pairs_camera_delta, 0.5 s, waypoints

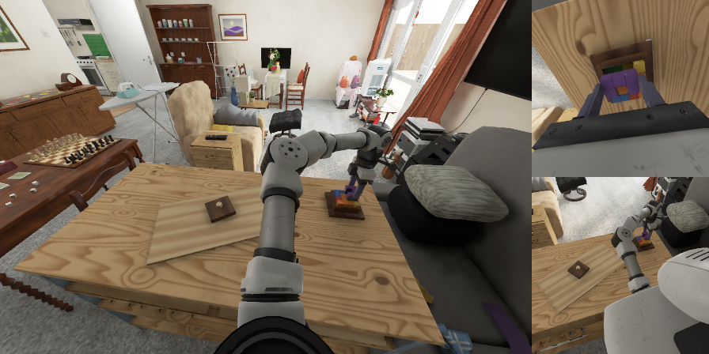R 349 48 701, 0 78 63, -13 62 -77, 60. Base. Camera 574, 0 -78 -63

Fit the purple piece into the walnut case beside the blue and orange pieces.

position x=+2 y=+0 z=+1 rotation rx=+0.2 ry=+0.1 rz=-0.1 grip=-7 | base forward=-1 left=+0 turn_left=+0.0
